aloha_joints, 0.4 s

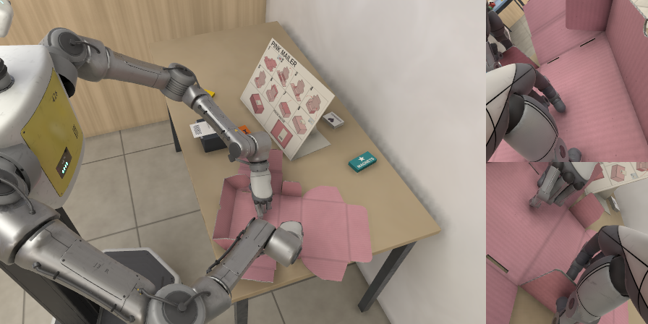R joints 56 38 -78 82 76 -31 -33, 692 -88 848, 24 -3 -97, 16 99 1, 12, tips 16 31 123, 18 71 123, 7 47 80, -11 43 72. L joints 42 36 -61 87 77 -49 -38, 602 88 809, 0 -1 -100, -14 99 -1, 34, tips 14 -16 124, 16 -85 126, 7 -47 80, -11 -43 72. Torso joints 839. Base. Camera 519 -635 1884, 3 66 -75, 100 -4 0
[0.735, 0.623, -1.064, 1.516, 1.346, -0.849, -0.662, 0.33, 0.014, -0.016, 0.124, 0.016, -0.085, 0.126, 0.007, -0.047, 0.080, -0.011, -0.043, 0.072, 0.981, 0.661, -1.354, 1.431, 1.326, -0.541, -0.579, 0.12, 0.016, 0.031, 0.123, 0.018, 0.071, 0.123, 0.007, 0.047, 0.080, -0.011, 0.043, 0.072, 0.839, 0.000, 0.000, 0.000]

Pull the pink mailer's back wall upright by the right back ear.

[0.729, 0.601, -1.077, 1.475, 1.339, -0.839, -0.674, 0.43, 0.013, -0.013, 0.126, 0.013, -0.102, 0.128, 0.007, -0.047, 0.080, -0.011, -0.043, 0.072, 0.980, 0.680, -1.353, 1.430, 1.350, -0.549, -0.610, 0.12, 0.016, 0.031, 0.122, 0.018, 0.071, 0.123, 0.007, 0.047, 0.081, -0.011, 0.043, 0.072, 0.838, 0.000, 0.000, 0.000]
